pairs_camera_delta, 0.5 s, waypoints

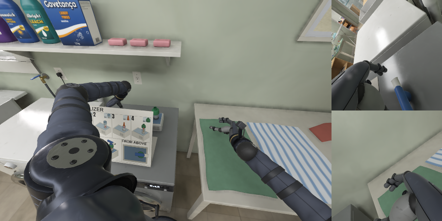R 281 74 656, -55 -13 82, 79 -41 46, 69, tips 15 5 124, 24 88 125, 6 88 125, -10 40 66, -21 39 60. L -348 17 830, 1 84 54, 100 -3 3, 96, tips 15 12 123, 24 -106 124, 6 -106 126, -10 -40 66, -21 -40 59. Base. Head 42 42. Camera 647, 0 -74 -67

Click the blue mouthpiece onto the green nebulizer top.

R: position x=+0 y=+0 z=+0 rotation rx=+0.0 ry=+0.1 rz=+0.1 grip=+1 thumb thumb_x=+1 thumb_y=-1 thumb_z=+0 index index_x=+0 index_y=+0 index_z=+0 middle middle_x=+0 middle_y=-1 middle_z=+0 ring ring_x=+0 ring_y=+0 ring_z=+0 little little_x=+0 little_y=+0 little_z=+0 | L: position x=+1 y=+33 z=+30 rotation rx=+0.1 ry=+0.0 rz=+0.0 thumb thumb_x=+0 thumb_y=+0 thumb_z=+0 index index_x=+0 index_y=+0 index_z=+0 ring ring_x=+0 ring_y=+0 ring_z=+0 little little_x=+0 little_y=+0 little_z=-1 | base forward=+0 left=+0 turn_left=+0.0
